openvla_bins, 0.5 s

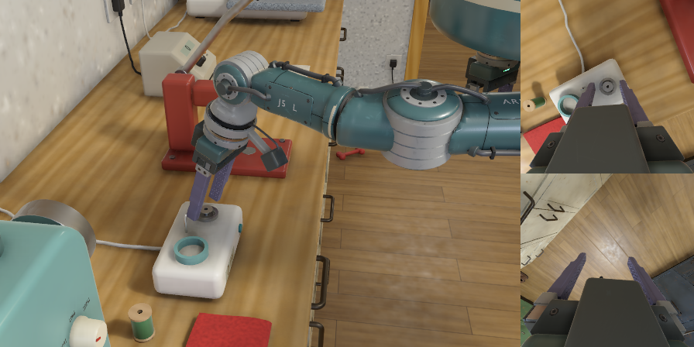R 380 -65 963, 2 84 54, 81 -33 49, 80. L -83 43 842, -27 71 66, 51 -47 72, 46. Camera 572, -2 -84 -54

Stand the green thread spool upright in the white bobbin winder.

128 128 128 128 128 128 255 108 131 68 137 79 119 148
